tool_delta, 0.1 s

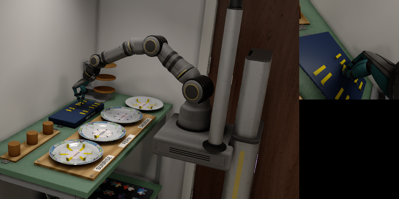R -282 666 1769, 14 99 -3, -97 14 21, 0, tips 13 33 104, 14 42 105, 6 37 59. Base. Camera 731, 3 34 94, 100 -8 0

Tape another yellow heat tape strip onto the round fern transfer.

R550441507500494452500t501504499i501496498m500500500 B500500500
